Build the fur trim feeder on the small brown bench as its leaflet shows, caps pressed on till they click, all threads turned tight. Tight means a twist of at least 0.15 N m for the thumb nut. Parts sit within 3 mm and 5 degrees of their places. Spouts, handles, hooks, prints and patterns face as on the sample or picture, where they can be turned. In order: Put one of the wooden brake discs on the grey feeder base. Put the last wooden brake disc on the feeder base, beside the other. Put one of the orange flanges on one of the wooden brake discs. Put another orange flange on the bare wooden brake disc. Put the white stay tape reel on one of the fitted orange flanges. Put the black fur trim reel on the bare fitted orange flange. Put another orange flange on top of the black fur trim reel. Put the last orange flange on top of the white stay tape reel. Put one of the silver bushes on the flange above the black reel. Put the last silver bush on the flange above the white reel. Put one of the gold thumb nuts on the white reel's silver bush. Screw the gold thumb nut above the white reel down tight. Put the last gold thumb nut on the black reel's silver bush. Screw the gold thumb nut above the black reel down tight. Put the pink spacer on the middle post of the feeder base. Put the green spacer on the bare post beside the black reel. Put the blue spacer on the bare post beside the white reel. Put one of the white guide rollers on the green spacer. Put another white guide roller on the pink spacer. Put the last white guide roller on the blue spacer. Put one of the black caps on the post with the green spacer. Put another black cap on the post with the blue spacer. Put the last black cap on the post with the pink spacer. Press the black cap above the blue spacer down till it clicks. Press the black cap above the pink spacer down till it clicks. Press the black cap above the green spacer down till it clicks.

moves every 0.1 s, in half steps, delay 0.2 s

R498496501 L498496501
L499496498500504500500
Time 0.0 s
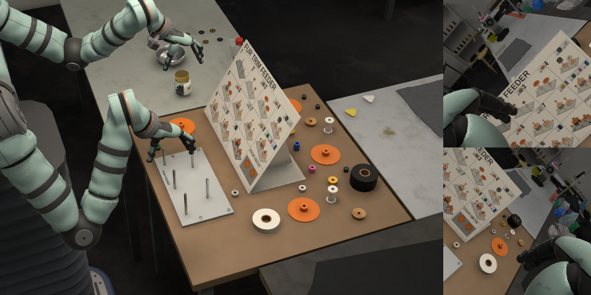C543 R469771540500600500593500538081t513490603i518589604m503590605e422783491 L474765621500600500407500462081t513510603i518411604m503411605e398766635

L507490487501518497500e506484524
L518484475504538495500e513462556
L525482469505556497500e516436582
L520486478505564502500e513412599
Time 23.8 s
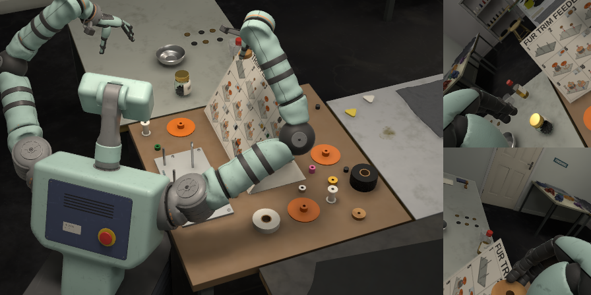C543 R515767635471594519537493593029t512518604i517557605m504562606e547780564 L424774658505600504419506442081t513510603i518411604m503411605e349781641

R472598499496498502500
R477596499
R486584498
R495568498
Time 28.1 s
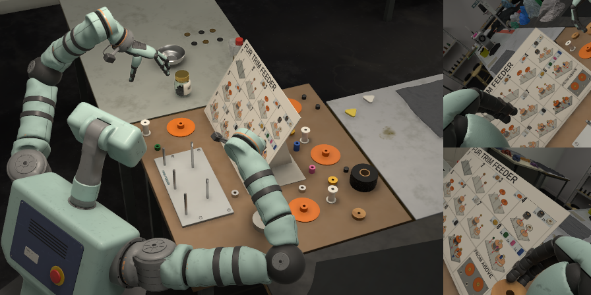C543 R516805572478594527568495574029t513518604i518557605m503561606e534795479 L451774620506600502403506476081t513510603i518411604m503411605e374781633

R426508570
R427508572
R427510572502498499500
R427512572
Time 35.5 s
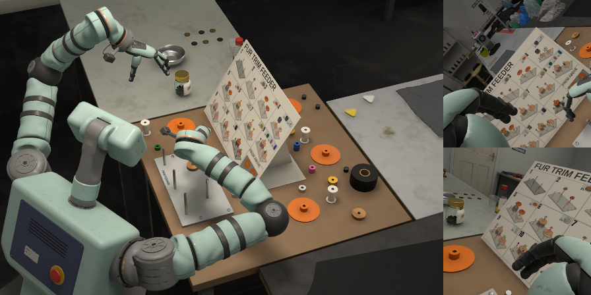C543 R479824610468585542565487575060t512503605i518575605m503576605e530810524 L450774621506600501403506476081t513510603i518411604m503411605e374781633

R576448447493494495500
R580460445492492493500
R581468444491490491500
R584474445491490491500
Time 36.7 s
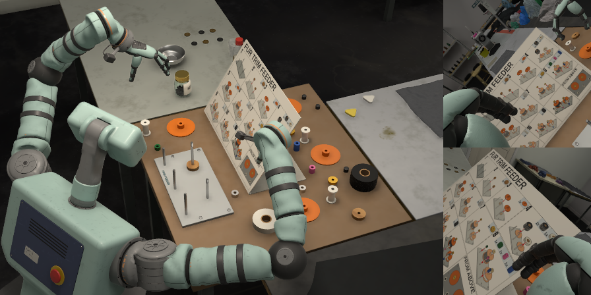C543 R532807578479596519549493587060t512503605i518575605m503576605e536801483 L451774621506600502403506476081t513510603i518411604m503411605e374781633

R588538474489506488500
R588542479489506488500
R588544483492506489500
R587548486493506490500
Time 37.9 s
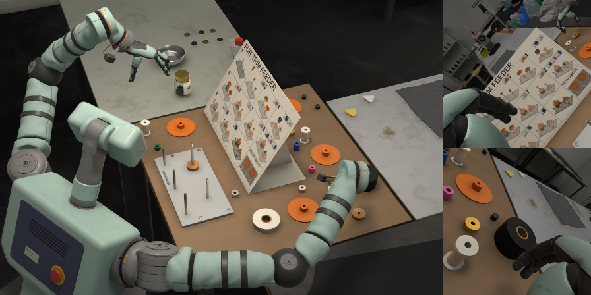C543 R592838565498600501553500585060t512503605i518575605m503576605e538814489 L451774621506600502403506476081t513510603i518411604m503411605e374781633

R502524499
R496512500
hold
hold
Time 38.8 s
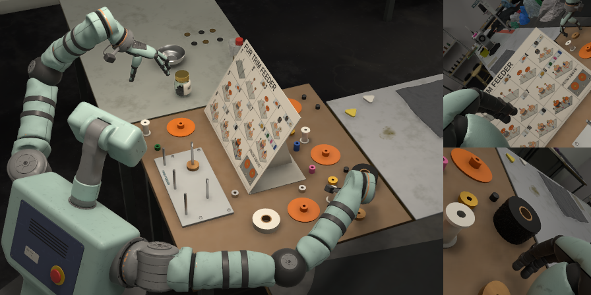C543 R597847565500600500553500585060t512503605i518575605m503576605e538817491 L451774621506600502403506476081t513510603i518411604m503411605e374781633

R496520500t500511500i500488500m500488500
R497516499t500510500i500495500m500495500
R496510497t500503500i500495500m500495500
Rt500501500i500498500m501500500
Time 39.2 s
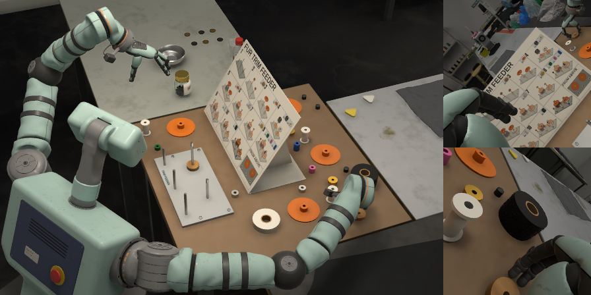C543 R596851565500600500553500585034t513515605i518561605m503562605e538819490 L451774621506600502403506476081t513510603i518411604m503411605e374781633

Rt501505499i500494499m500498500
R498498501t501511498i499492498m500498499
Rt501512497i499492498m500497499
R497496499t501514497i499490498m500495499
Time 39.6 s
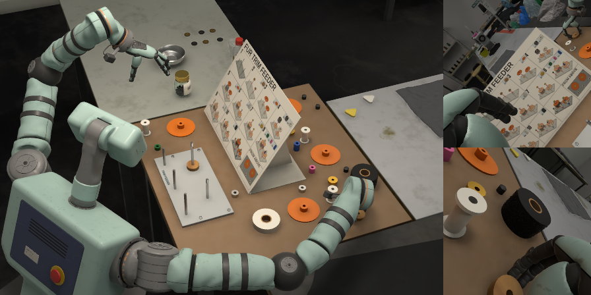C543 R596852565500600500553500585033t512515605i518561606m503561605e538820490 L451774621506600502403506476081t513510603i518411604m503411605e374781633

hold
hold
hold
hold
hold
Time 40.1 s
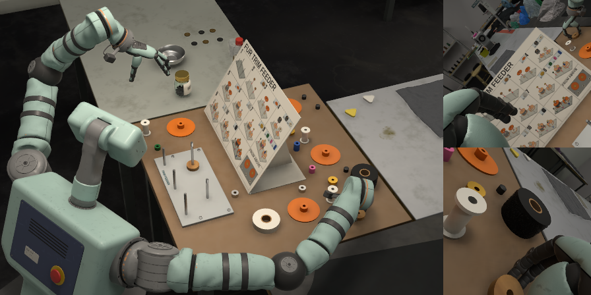C543 R596852565500600500553500585031t512516604i518560605m503560605e538820490 L451774621506600502403506476081t513510603i518411604m503411605e374781633

hold
R497492499
R497480499
R496466497
R488456499500496500500
R472454503500492500500
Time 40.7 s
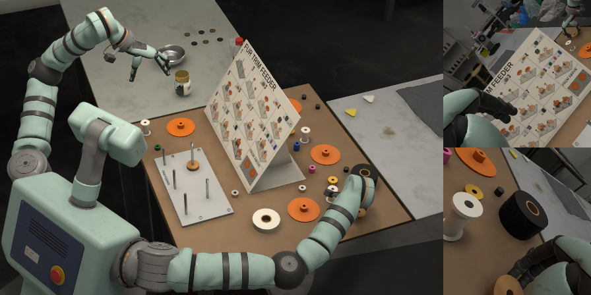C543 R597850565500600500553500585031t512516604i518560605m503560605e538819490 L451774621506600502403506476081t513510603i518411604m503411605e374781633

R451452505500490500500
R431448507500484500500
R417448509500480500500
R409450511500476500500
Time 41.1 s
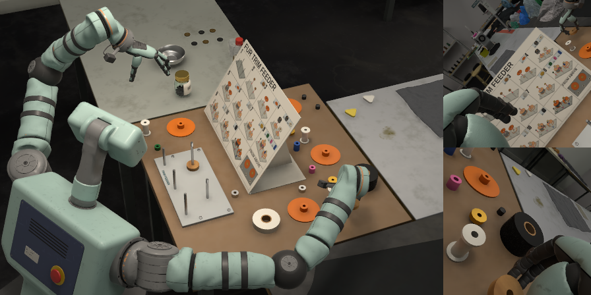C543 R589841566500600500547500588031t512516604i518560605m503560605e538816488 L451774621506600502403506476081t513510603i518411604m503411605e374781633

R404452511501474502500
R403456512499470503500
R401462513499466503500
R403466512501466502500
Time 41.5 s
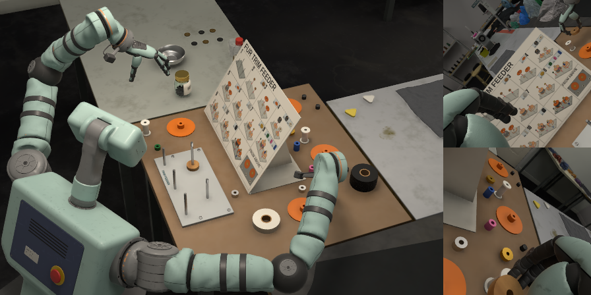C543 R569831569501600500530500595031t512516604i518560605m503560605e537812483 L451774621506600502403506476081t513510603i518411604m503411605e374781633

R403470512501464502500
R403476512501462502500
R403480512500462500500
R401480513500464500500
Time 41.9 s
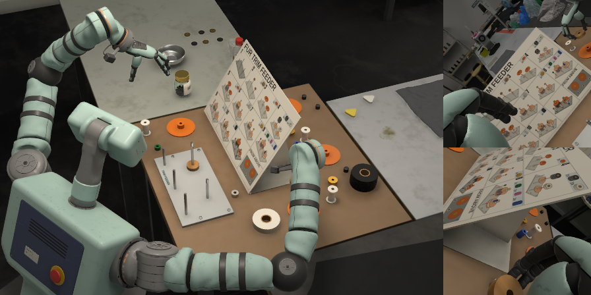C543 R549824572501600500504500600031t512516604i518560605m503560605e537809482 L451774621506600502403506476081t513510603i518411604m503411605e374781633

R398480512499466503500
R396482513499466503500
R396486513501468502500
R396488512501470502500
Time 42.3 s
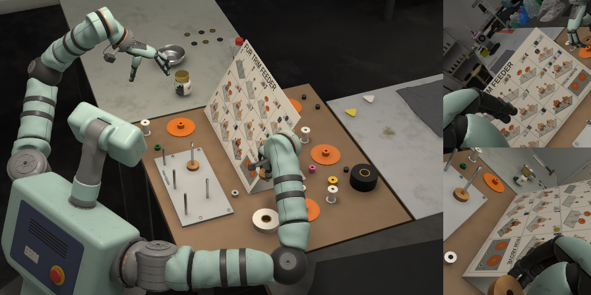C543 R525821575501600500475501597031t512516604i518560605m503560605e537809488 L451774621506600502403506476081t513510603i518411604m503411605e374781633

R396490512501474502500
R397492511501478502500
R406496511499480503500
R421500508499484503500
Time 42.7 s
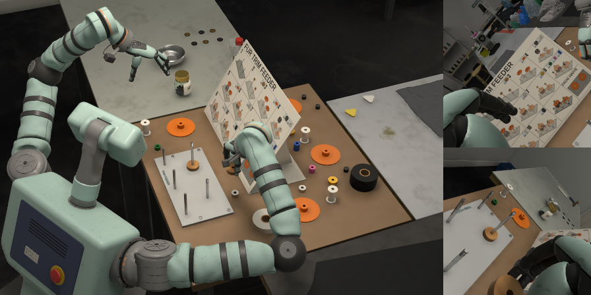C543 R505819577501600500458500591031t512516604i518560605m503560605e537808495 L451774621506600502403506476081t513510603i518411604m503411605e374781633

R444510505501490502500
R470524502500494500500
R487532500
R495530498
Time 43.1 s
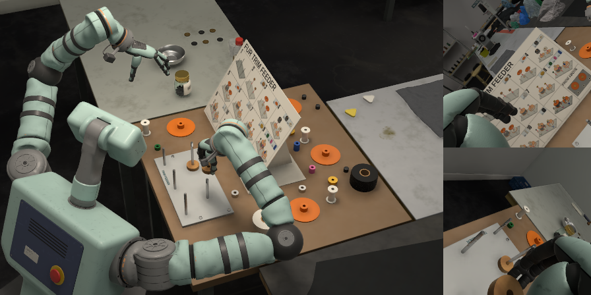C543 R490821579500600500449500586031t512516604i518560605m503560605e536808503 L450774621506600502403506476081t513510603i518411604m503411605e374781633

R499518498
R499506498
hold
hold
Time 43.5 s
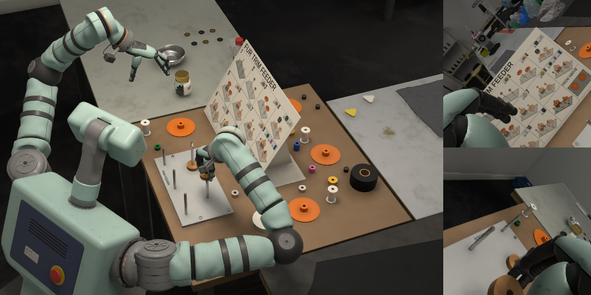C543 R489827579500600500449500586031t512516604i518560605m503560605e537812503 L451774621506600502403506476081t513510603i518411604m503411605e374781633

R501504502
R502510504
R501510502
R498506501
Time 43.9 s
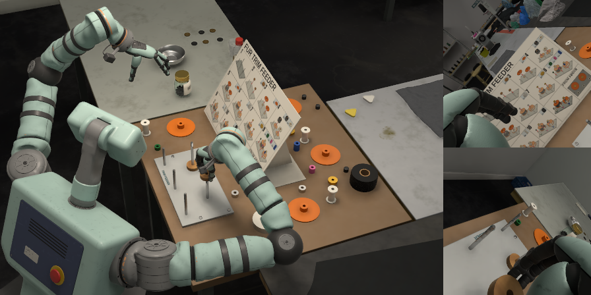C543 R490829580500600500449500586031t512516604i518560605m503560605e537813503 L450774621506600502403506476081t513510603i518411604m503411605e374781633

R497504499
R499504498
R499504498
R499504498
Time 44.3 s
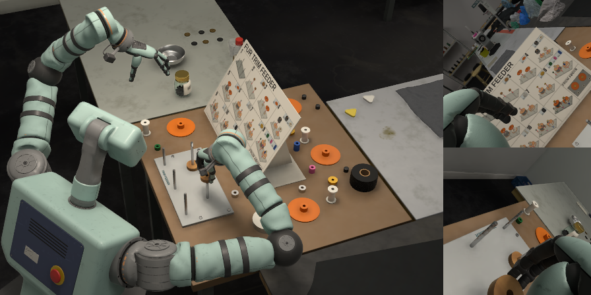C543 R490830580500600500449500586031t512516604i518560605m503560605e537814503 L451774621506600502403506476081t513510603i518411604m503411605e374781633

R499504498
R497504499
R497502499
hold
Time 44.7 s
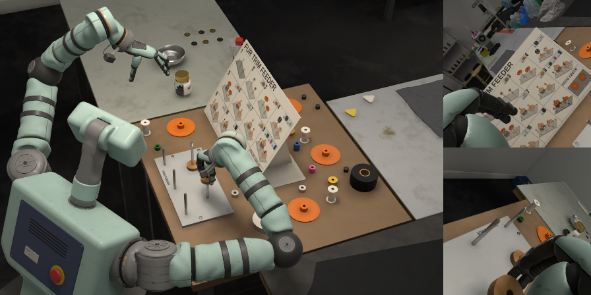C543 R490832580500600500449500586031t512516604i518560605m503560605e537815503 L451774621506600502403506476081t513510603i518411604m503411605e374781633

hold
R499504498
R498512496
R498522496
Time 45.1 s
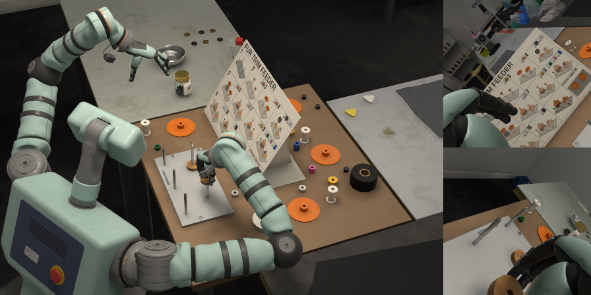C543 R490832580500600500449500586031t512516604i518560605m503560605e537816503 L451774621506600502403506476081t513510603i518411604m503411605e374781633

R499532498
R499540498
R499544498
R499542498
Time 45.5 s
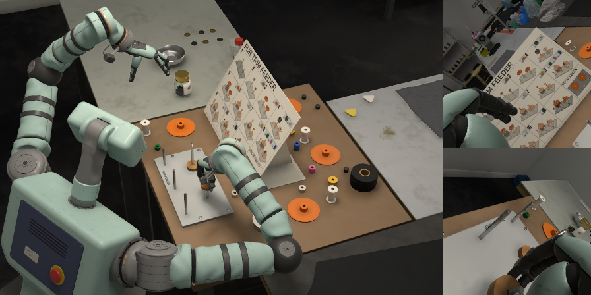C543 R490839580500600500449500586031t512516604i518560605m503560605e537819502 L451774621506600502403506476081t513510603i518411604m503411605e374781633

R499536498
R499526498
R497516499
R497506499
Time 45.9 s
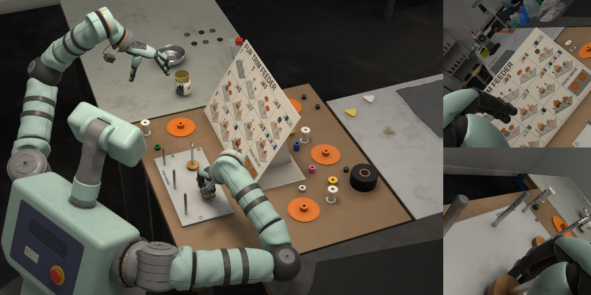C543 R490849580500600500449500586031t512516604i518560605m503560605e536826500 L451774621506600502403506476081t513510603i518411604m503411605e374781633

hold
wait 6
R498496501500498500500t500506499i500495499m500498499
Rt501500500i500499500m500499500
R499498498t500499500i500501500m500501500
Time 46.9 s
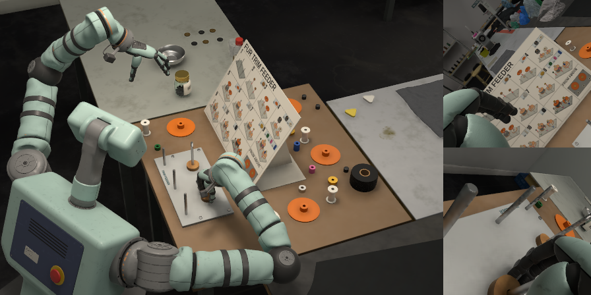C543 R490850580500600500449500586032t512516604i518560605m503560605e536827500 L451774621506600502403506476081t513510603i518411604m503411605e374781633

Rt500499500i500502500m500502500
Rt500499500i500503500m500503500
R497494499t500498500i500503500m500503500
R497478499t500493500i500509500m500510500
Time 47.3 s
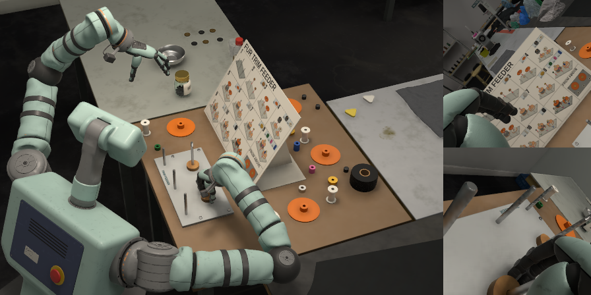C543 R490850580500600500448500585035t513514604i518562606m503561605e536827500 L451774621506600502403506476081t513510603i518411604m503411605e374781633

R499460498t500492500i500510500m500510500
R499438498t500494500i500507500
R499422498
R499420498
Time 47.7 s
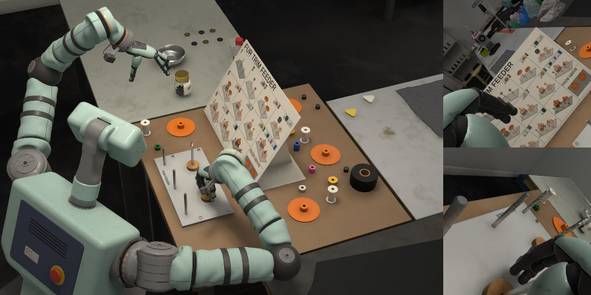C543 R489846580500600500448500585049t512508605i518570606m503569605e536824500 L451774621506600502403506476081t513510603i518411604m503411605e374781633

R497426495m501501500
R498442488500502500500
R500456478
R501468463
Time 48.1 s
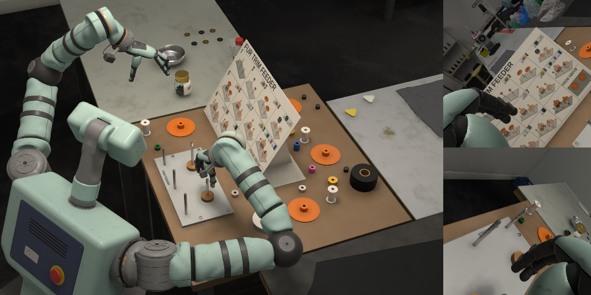C543 R489830580500600500448500585054t512505605i518572606m503572605e537813503 L450774621506600502403506476081t513510603i518411604m503411605e374781633

R504476455500502500500t500501500e504492464
R504482460
R502490470
R501494484
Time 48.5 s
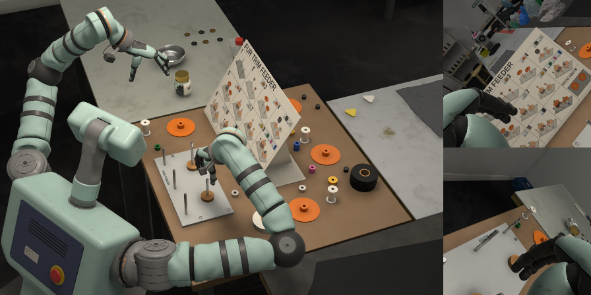C543 R490823573500600500449500586055t512505604i518572606m504573605e537808497 L451774621506600501403506476081t513510603i518411604m503411605e374781633

hold
hold
hold
B502505494
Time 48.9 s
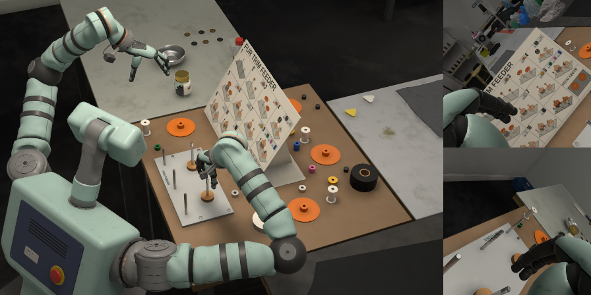C543 R491822569500600500450500586054t512506604i518572606m504573605e537807493 L451774621506600502403506476081t513510603i518411604m503411605e374781633

B505513485
B508522474
R496498505500500500500 B512531465
B516539455
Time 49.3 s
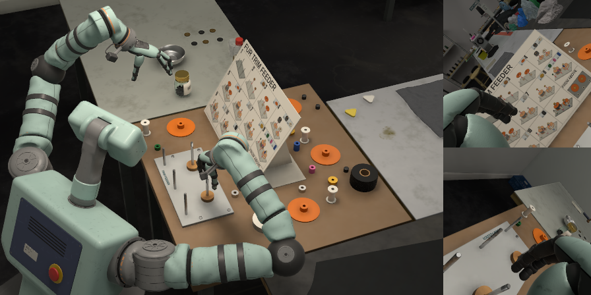C543 R491822569500600500452500588054t512506604i518572606m504573605e536807492 L453774621506600502402506479081t513510603i518411604m503411605e376781636

B519546447
B521551440
B524555434
B526559430
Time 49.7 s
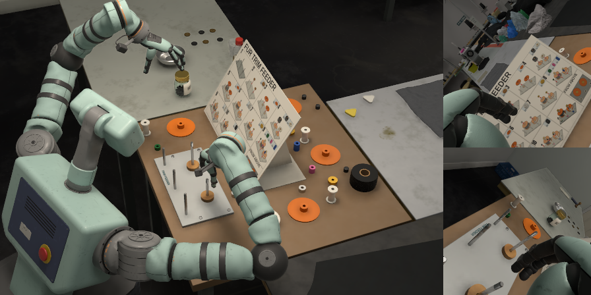C543 R492822571500600500466500594054t512506604i518572606m504573605e526808489 L462774629506600501400506493081t513510603i518411604m503411605e387781652

B526561428
B526562427
R497496499 B527562427
B526560430
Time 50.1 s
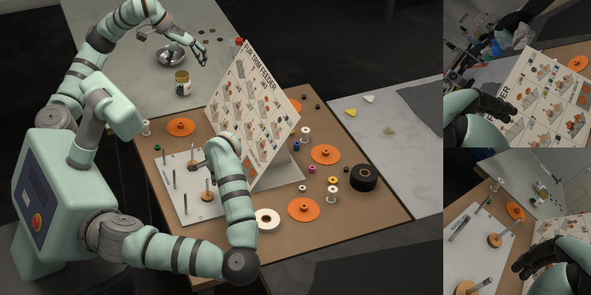C543 R494822574500600500489500599054t512506604i518572606m504573605e506808485 L479774638506600499402506518081t513510603i518411604m503411605e414781680

B524556434
B522552439
B520546446
B516540453
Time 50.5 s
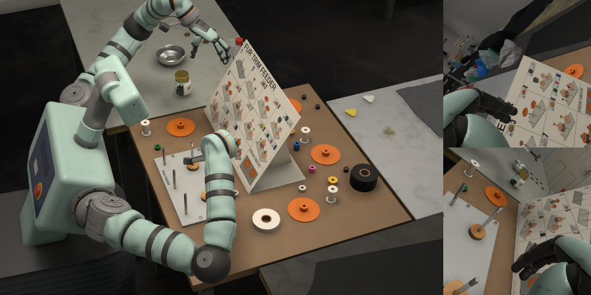C543 R496822576500600500508500600054t512506604i518572606m504573605e493808486 L493774642506600498407506535081t513510603i518411604m503411605e434781693

B513532462
B509524472
L497496495 B506515483
hold
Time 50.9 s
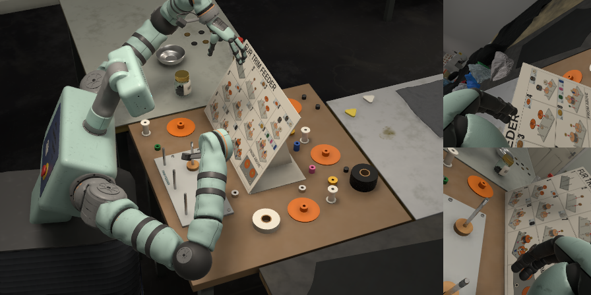C543 R498821577500600500521500598054t512506604i518572606m504573605e482808488 L503774642506600497412506547081t513510603i518411604m503411605e454781702

hold
hold
hold
hold
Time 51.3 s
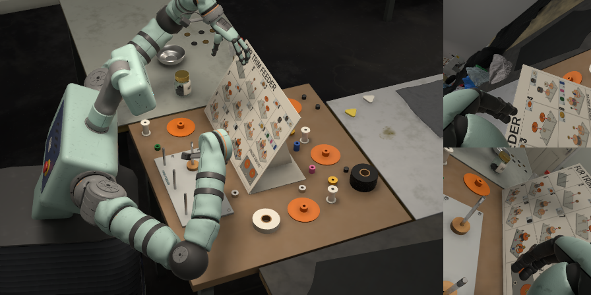C543 R498822577500600500523500597054t512506604i518572606m504573605e480807489 L505774642505600497413506549081t513510603i518411604m503411605e458781703

hold
Le489492506
Le475476508
Le469470509
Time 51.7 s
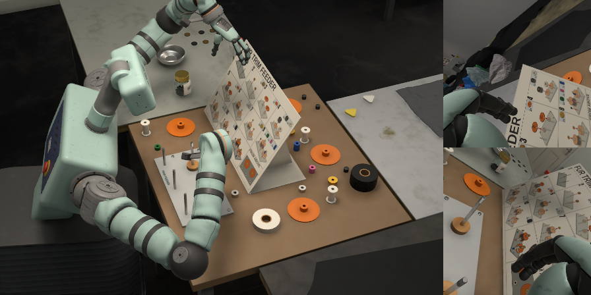C543 R499822577500600500523500597054t512506604i518572606m504573605e480808489 L505774642505600497413506549081t513510603i518411604m503411605e457780704

Le471474509
Le475476504
hold
hold
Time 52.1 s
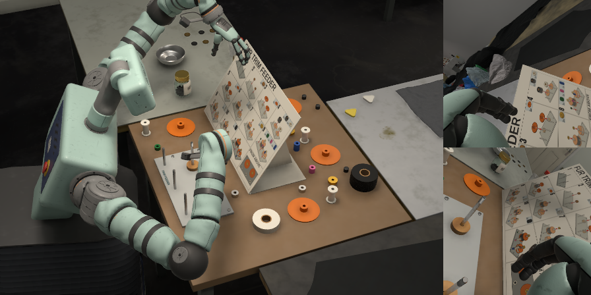C543 R498821577500600500523500597054t512506604i518572606m504573605e480807489 L505774642505600497413506549081t513510603i518411604m503411605e451775706

hold
hold
L512494514t500499501i500501501m500502500
L533492528498498501500t500493501i500507501m500507500
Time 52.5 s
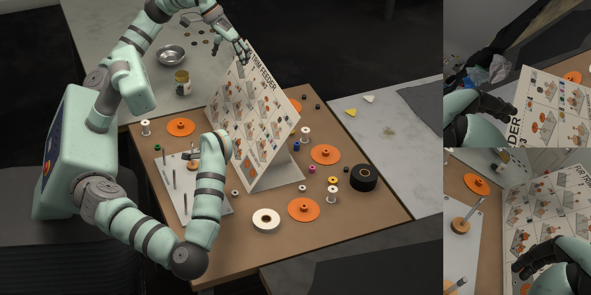C543 R499822577500600500523500597054t512506604i518572606m504573605e480808489 L505774642505600497413506549081t513510603i518411604m503411605e450773706

L554492544496496502500t500489501i500512501m500512500
L569494559495492503500t500486501i500510500m500512500
L572502569493490504500t500488500i500506499m500512500
L570512574493486504500t500490500i500507499m500510500
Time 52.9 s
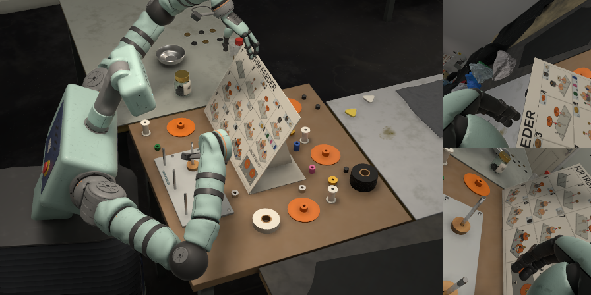C543 R499822577500600500523500597054t512506604i518572606m504573605e480808489 L514773649504600495412506547069t513502605i518422607m504420605e451775705

L568522578493482504500t500495500i500503500m500505500
L564530579493480504500t500496500i500504500m500504500
L560536579491480505500i500501500m500501500
L557542579488480504500t500488498i500508499m500504499
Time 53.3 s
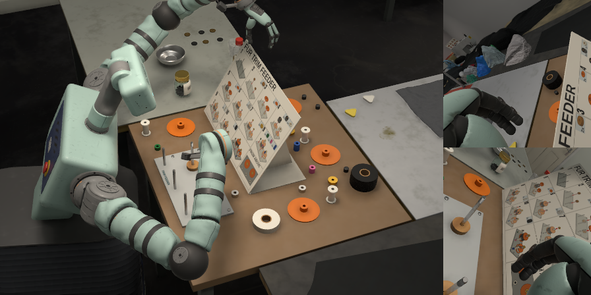C543 R499822577500600500523500597054t512506604i518572606m504573605e480808489 L530777666501599489407505537049t513491605i518428606m504430605e455778705

L556548577488486504500t500499500i500503500m500501500
L553556572490494503500t500502500
L550570557491500505500
L545582544489504506500
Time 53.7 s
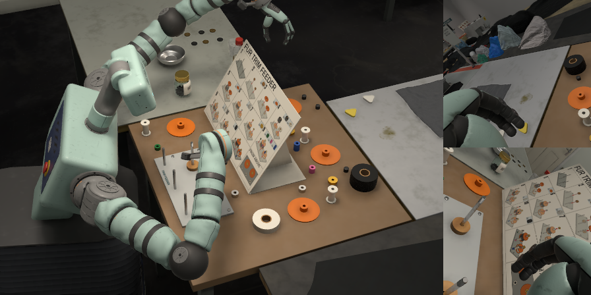C543 R498822577500600500523500597054t512506604i518572606m504573605e480808489 L543787683498598480403503526040t513485604i518433605m504433605e459784704

L535592524491506505500
L526598507493508504500
L517600493493506504500e515550499
L510602484493504504500
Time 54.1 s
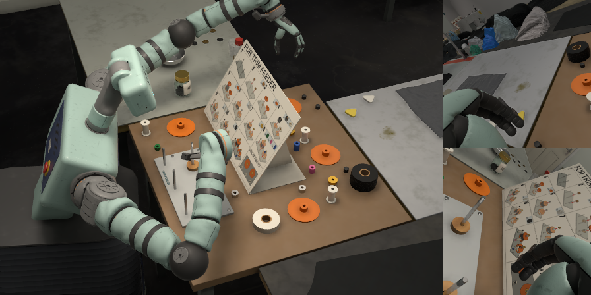C543 R499822577500600500523500597054t512506604i518572606m504573605e480808489 L553809691492596473405501530044t513489604i518432606m504432605e468795700

L507600483493500504500
L506598486495498503500
L502588490
L497572495497500499500
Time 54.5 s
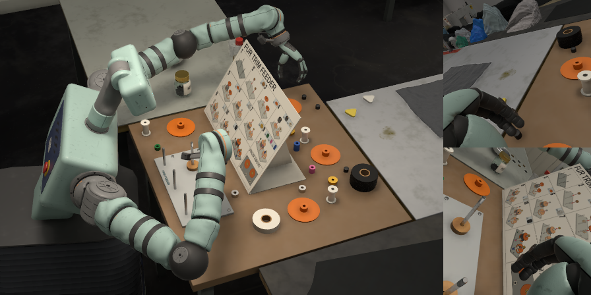C543 R498822577500600500523500597054t512506604i518572606m504573605e480808489 L556829688489594468405500531044t513489604i518432606m504432605e468804702

L495550498
L496530500500500500500
L497514499
hold
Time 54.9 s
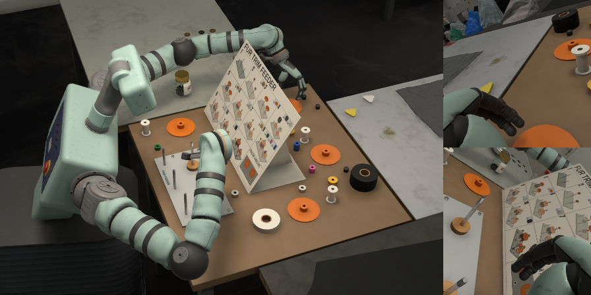C543 R499822577500600500523500597054t512506604i518572606m504573605e480808489 L556844687489594467405500531045t513489604i518432606m504432605e466813705

hold
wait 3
L495494498
hold
hold
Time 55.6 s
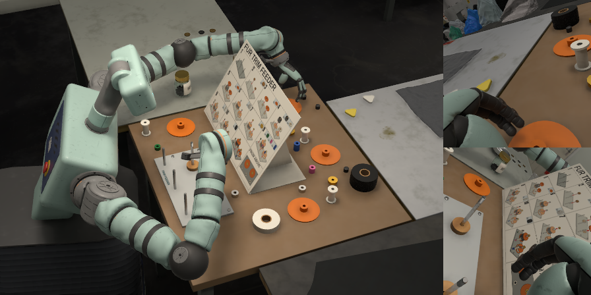C543 R499822577500600500523500597054t512506604i518572606m504573605e480808489 L556846687489594467405500531045t513489604i518432606m504432605e466814705

hold
L495506494t500494500i500505500m500506500
L494514489t500489500i500511500m500511500
L494518489t500488500i500512500m500512500
L496518493t500489500i500513500m500512500
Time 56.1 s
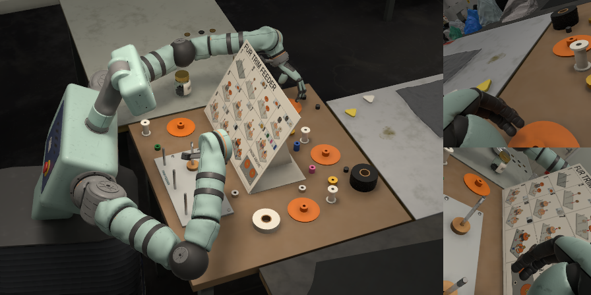C543 R499822577500600500523500597054t512506604i518572606m504573605e480808489 L555847686489594467405500531039t513487604i518435606m504435605e466815706

L495514496t500491500i500507500m500505500
L496506497t500499500i500506500m500506500
L497502499t500498499i500503499m500501499
Lt500493497i500506497m500502498
